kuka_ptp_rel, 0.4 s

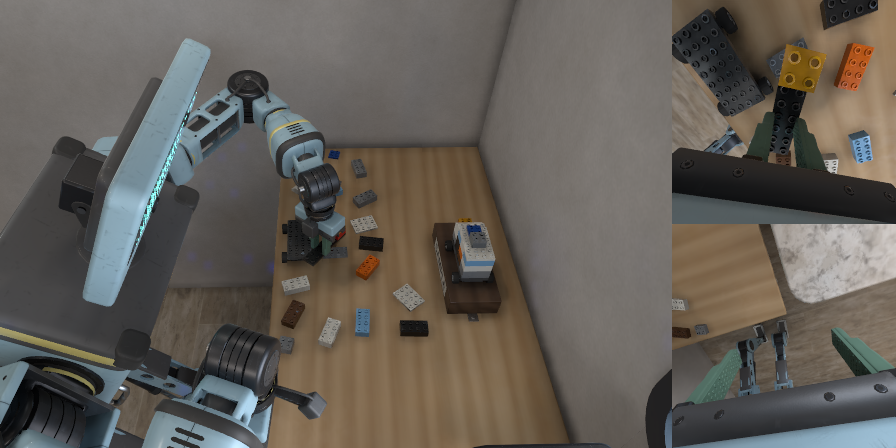R joints 150 52 -91 125 -62 98 -106, 377 -211 296, 0 0 -100, 0 -100 0, 110. L joints 127 66 -104 125 -92 83 -67, 418 302 98, 0 0 -100, 82 -57 0, 25. Torso joints 363. Base. Camera 502 -498 1066, -4 67 -74, 100 6 0

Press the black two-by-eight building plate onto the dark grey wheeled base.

L: PTP_REL {A1 -1.98, A2 13.56, A3 -0.09, A4 4.70, A5 -3.03, A6 -0.16, A7 13.62}
L: GRIP(0.1)
